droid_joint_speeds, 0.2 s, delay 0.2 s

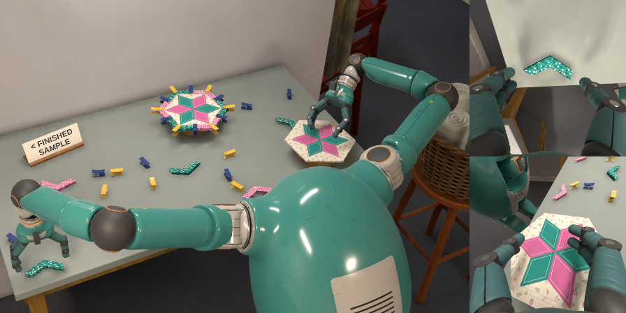R joints 108 99 -80 98 156 -90 0, 407 -263 921, -41 71 -57, 90 41 -13, 70, tips 0 -46 146, 12 40 147, -12 40 147. L joints 79 134 -77 93 -58 71 -118, 313 649 854, 0 1 -100, -11 -99 -1, 102, tips 0 61 145, 12 -59 147, -12 -59 147. Torso joints 325. Base. Camera -827 734 2182, 65 -36 -67, -45 -89 5

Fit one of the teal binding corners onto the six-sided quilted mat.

[0.00, 0.00, 0.00, 0.00, 0.00, 0.00, 0.00, 0.54, 0.000, 0.011, 0.000, 0.000, -0.013, 0.000, 0.000, -0.013, 0.000, -0.05, -0.09, -0.15, 0.06, -0.02, -0.25, 0.03, 0.19, 0.000, 0.000, 0.000, 0.000, 0.000, 0.000, 0.000, 0.000, 0.000, 0.000, 0.000, 0.000, 0.00]
